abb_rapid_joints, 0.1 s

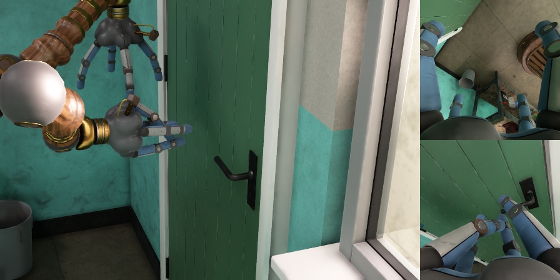R joints 36 98 -123 118 -12 -71 -73, 830 -92 1139, 98 17 -14, -9 -28 -96, 0, tips 0 27 159, 32 5 190, 0 37 191, -32 4 189. L joints -35 73 61 84 -68 -116 50, 777 236 1145, 0 0 -100, 0 -100 0, 195, tips 0 110 179, 110 0 179, 0 -110 179, -110 0 179. Torso joints 394. Camera 370 -1554 1833, 32 84 -43, 94 -34 2
T_ROB_R: MoveAbsJ [35.7,98.1,-123.3,117.7,-12.1,-70.9,-72.5], vmax, fine, tool0;
T_ROB_R: g_MoveTo 0.0;
T_ROB_R: Set_thumb [0.0,27.1,159.3];
T_ROB_R: Set_index [32.3,5.0,189.9];
T_ROB_R: Set_middle [0.4,36.6,190.8];
T_ROB_R: Set_ring [-31.9,3.7,189.3];
T_ROB_L: MoveAbsJ [-34.8,73.5,60.8,84.5,-68.4,-115.8,49.7], vmax, fine, tool0;
T_ROB_L: g_MoveTo 195.4;
T_ROB_L: Set_thumb [0.0,109.8,178.8];
T_ROB_L: Set_index [109.7,0.0,178.8];
T_ROB_L: Set_middle [0.0,-109.8,178.8];
T_ROB_L: Set_ring [-109.8,0.0,178.8];
Set_torso [394.5];

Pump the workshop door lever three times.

Stop;
